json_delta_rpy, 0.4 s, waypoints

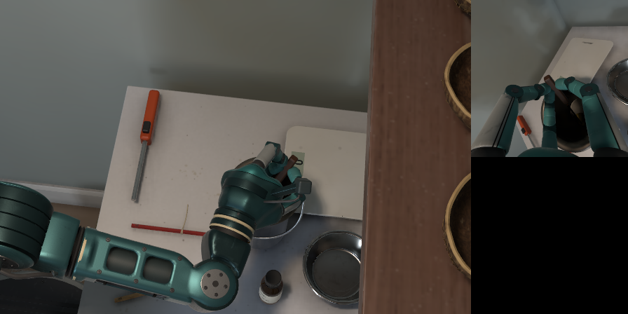R 275 -512 189, 76 -36 -54, -59 -6 -80, 5, tips 0 -6 148, 17 10 152, -5 3 151. Camera -213 -483 1183, 44 4 -90, 12 -99 2

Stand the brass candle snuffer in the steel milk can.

{"arm": {"position": {"x": -0.3, "y": -0.2, "z": -2.3}, "rotation": {"roll": -0.7, "pitch": 0.2, "yaw": 0.0}, "grip": 0.12, "thumb": {"thumb_x": 0.0, "thumb_y": 15.3, "thumb_z": -10.3}, "index": {"index_x": -31.1, "index_y": -18.5, "index_z": -22.2}, "middle": {"middle_x": 27.7, "middle_y": -15.7, "middle_z": -24.5}}}
